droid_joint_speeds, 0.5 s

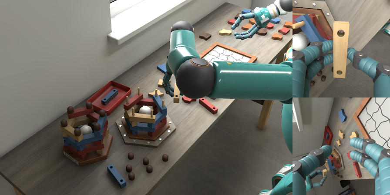R joints 94 88 -103 124 34 -5 -123, 488 -165 198, 56 66 -51, -33 -39 -86, 28, tips 0 -23 146, 12 22 147, -12 22 147. L joints 90 81 -80 112 -83 80 -92, 425 295 166, 1 1 -100, -79 -61 -1, 14, tips 0 15 144, 12 -17 146, -12 -16 146. Torso joints 478. Base. Camera -150 1027 924, 54 -54 -65, -71 -70 0

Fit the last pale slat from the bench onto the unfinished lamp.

[0.00, 0.00, 0.00, 0.00, 0.00, 0.00, 0.00, 0.78, 0.000, 0.000, 0.000, 0.000, 0.000, 0.000, 0.000, 0.000, 0.000, -0.13, 0.18, 0.07, -0.28, 0.04, 0.01, -1.45, 1.00, 0.000, 0.002, 0.003, 0.000, -0.002, 0.002, 0.000, -0.002, 0.000, 0.000, 0.000, 0.000, 0.000]
